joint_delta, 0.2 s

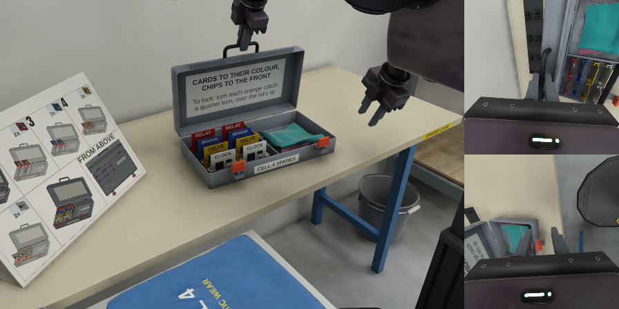R joints 35 39 -103 134 46 -96 148, 282 -63 148, 38 -2 -93, -92 6 -38, 35. L joints 100 38 -102 99 -71 -12 57, 575 140 290, 39 -3 -92, -92 6 -39, 10. Torso joints 884. Base. Camera -371 738 638, 73 -43 -53, -51 -86 0

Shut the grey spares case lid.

R500499500500500499501500 L499505500510497498505499 B500500500
